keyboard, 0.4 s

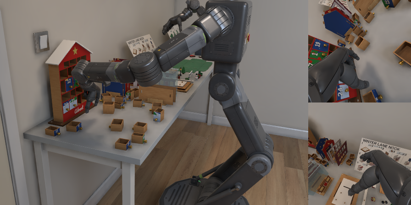R 124 250 1927, -17 87 -47, -94 0 35, 96, tips 15 -12 123, 21 106 124, 4 106 125, -13 107 122, -28 104 102. L -270 507 1262, -17 98 3, -25 -1 -97, 51, tips 15 -2 124, 15 -91 125, 6 -43 74, -10 -40 66, -21 -40 59. Base. Camera 587, 1 35 94, 100 -3 0

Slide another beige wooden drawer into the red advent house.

L> d69 r6 s35 k5 q7 l33 x1
